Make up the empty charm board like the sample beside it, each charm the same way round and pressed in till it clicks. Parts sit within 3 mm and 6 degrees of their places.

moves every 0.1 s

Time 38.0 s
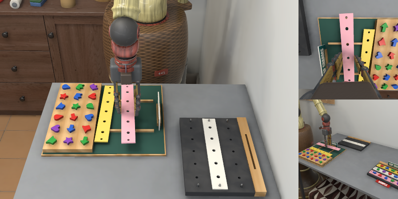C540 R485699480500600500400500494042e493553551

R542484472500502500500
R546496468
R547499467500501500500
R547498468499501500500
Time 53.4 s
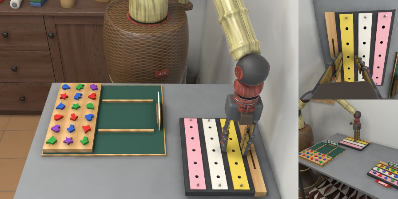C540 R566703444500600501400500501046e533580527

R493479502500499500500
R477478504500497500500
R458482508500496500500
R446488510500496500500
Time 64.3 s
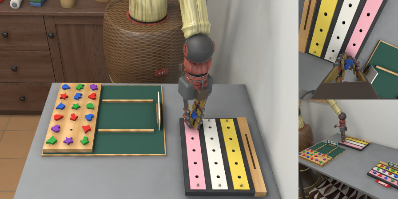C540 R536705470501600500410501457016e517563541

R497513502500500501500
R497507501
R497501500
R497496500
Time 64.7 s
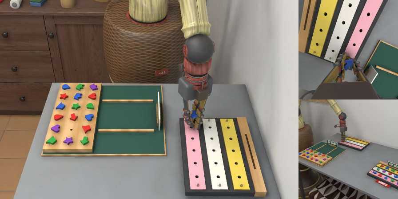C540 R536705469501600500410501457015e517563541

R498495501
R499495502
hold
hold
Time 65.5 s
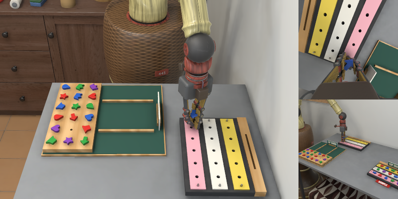C540 R536705469500600500410500457015e517562542

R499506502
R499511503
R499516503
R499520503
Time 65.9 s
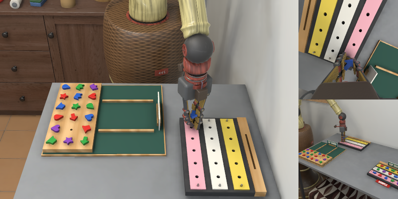C540 R536705470502600500410501457015e517563541

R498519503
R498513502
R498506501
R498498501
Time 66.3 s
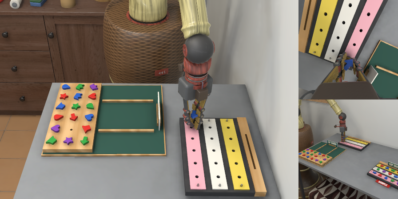C540 R536705470501600500410501457015e517563541

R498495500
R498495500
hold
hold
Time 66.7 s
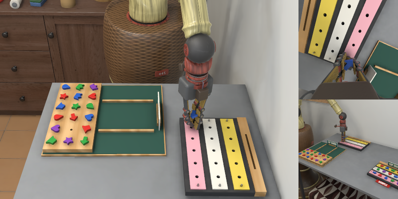C540 R536705469500600500410500457015e517562542

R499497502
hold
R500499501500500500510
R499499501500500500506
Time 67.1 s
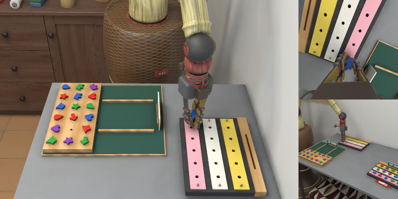C540 R536704469500600500410500457015e517562542

hold
R499498501
hold
hold
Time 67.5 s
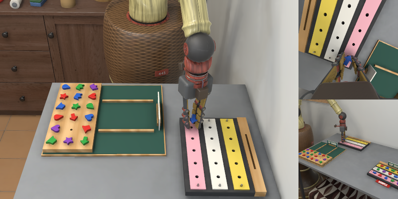C540 R536704470500600500410500457024e517562542

R500497501
R500490500
R500484500
R500487500
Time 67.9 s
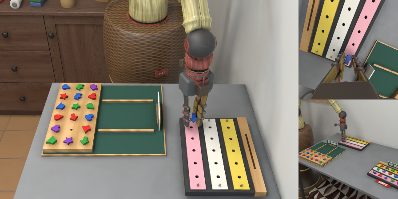C540 R536701469500600500410500457024e517560543

hold
hold
hold
R499498501500500500476
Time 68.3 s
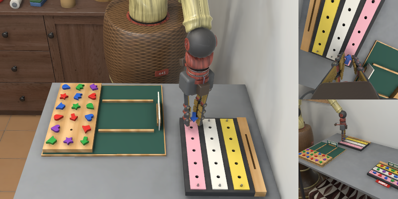C540 R536700469500600500410500457024e517560544

hold
hold
hold
hold
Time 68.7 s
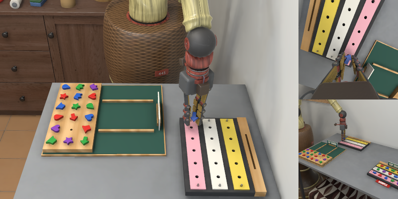C540 R536700469500600500410500457021e517560544

hold
hold
hold
hold
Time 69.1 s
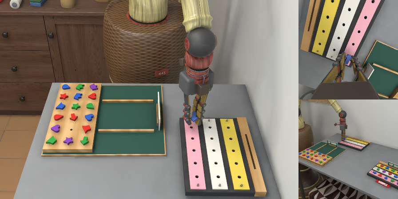C540 R536700469500600500410500457020e517560544

R499501501
R499506501
R499509501
R499509501
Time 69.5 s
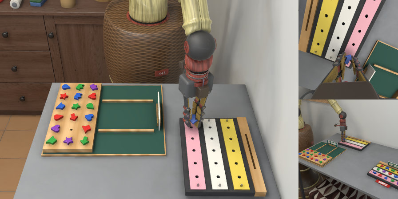C540 R536703469500600500410500457019e517561543

R499511501
R499514502
R499514503
R499518503
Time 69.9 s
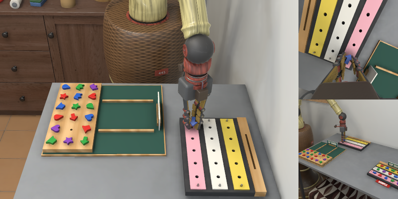C540 R536705469501600500410501457018e517563541

R499516503
R499510502
R499503501
R499495501
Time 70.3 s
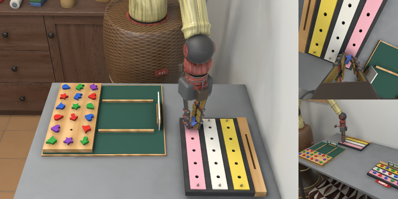C540 R536705469501600501410501457018e517563541

R499488500
R499482501
R499483502
hold
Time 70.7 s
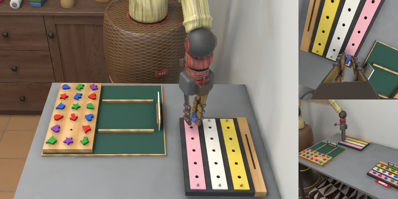C540 R536700469500600500410500457018e517560544

R499497501
hold
hold
R497491502
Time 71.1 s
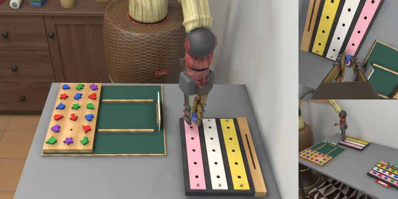C540 R536700469500600500410500457018e517560544

R494480504
R482477507
R466484513
R454492516
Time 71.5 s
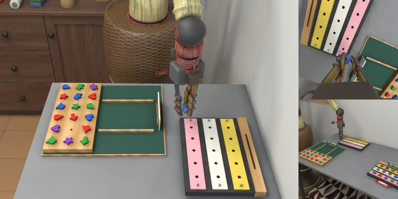C540 R526693473500600500410500457018e512555549

R449497518
R449499519
R450499519
R450498518
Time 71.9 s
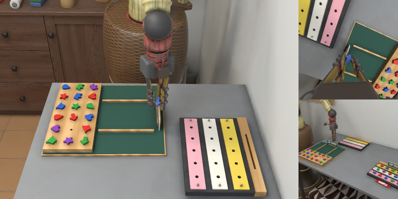C540 R505693480501600500410501457018e503551554

R450499518
R452505518
R455513517
R465522514
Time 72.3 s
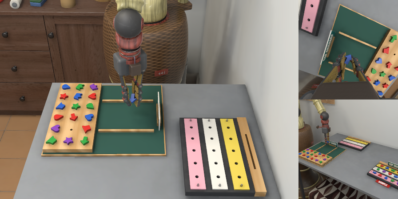C540 R486697487501600500410501457018e494550557

R477528509
R489528506
R497523503
R500513501
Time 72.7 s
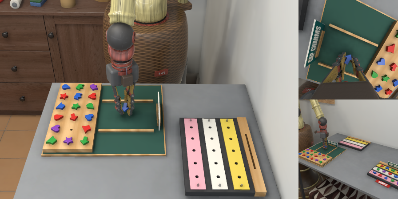C540 R481708488500600500410500457018e490555551

hold
hold
hold
hold
hold
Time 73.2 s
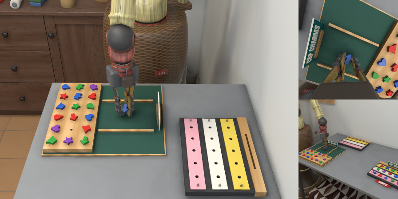C540 R481708488500600500410500457018e490556551

R502498501
R502498502
hold
hold
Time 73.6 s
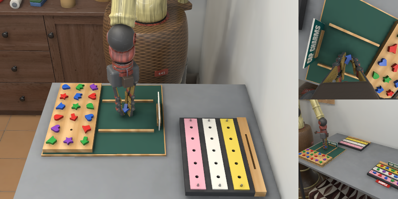C540 R481708488500600500410500457018e490556551

hold
R500499501500500500525
hold
hold
R501498501
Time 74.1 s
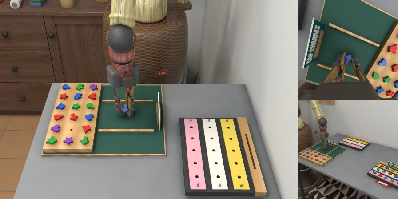C540 R481709488500600500410500457022e490556551

hold
hold
hold
hold
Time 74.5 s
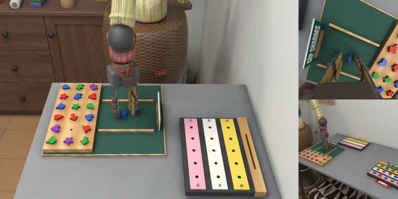C540 R481709488500600500410500457045e490556551

hold
hold
hold
hold
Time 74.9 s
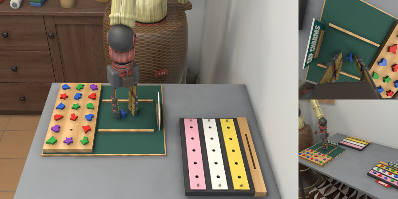C540 R481709488500600500410500457045e490556551

R503493502
R505488502
R506490503
R505495503
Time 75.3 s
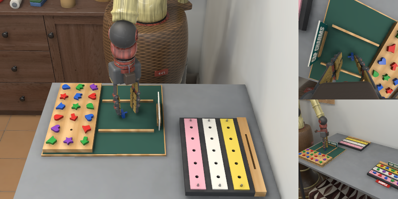C540 R483706489500600500410500457045e491554552

R505498504
R505497503
R505496504
R505493504
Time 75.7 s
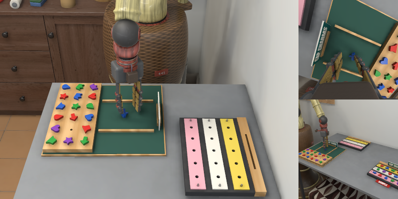C540 R485705490500600500410500457045e492554553

R504489504
R502484502500499500500
R500485501500492500500
R499489500500485500500
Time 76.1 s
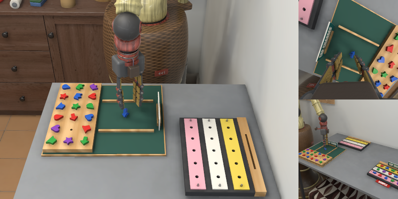C540 R485700490500600500413500450045e493551557

R499494500500481500500
R499496499500480500500
R499498500500480500500
R499499501500480500500
